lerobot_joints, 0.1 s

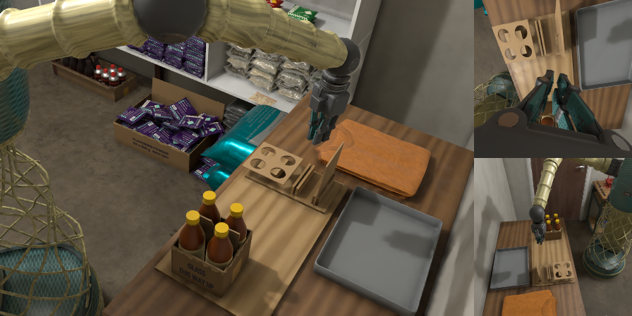R joints 118 28 34 72 -48 -64 4, 912 -305 304, -2 1 -100, 30 -95 -2, 10. Torso joints 808. Camera 377 -1167 1051, 26 71 -66, 96 -27 9
{"j1.pos": 118.3, "j2.pos": 27.6, "j3.pos": 33.9, "j4.pos": 72.4, "j5.pos": -47.8, "j6.pos": -63.8, "j7.pos": 3.7, "grip.pos": 9, "t1.pos": 807.8}

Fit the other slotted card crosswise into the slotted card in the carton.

{"j1.pos": 113.0, "j2.pos": 24.1, "j3.pos": 37.3, "j4.pos": 63.0, "j5.pos": -47.5, "j6.pos": -65.9, "j7.pos": -7.2, "grip.pos": 9, "t1.pos": 806.5}
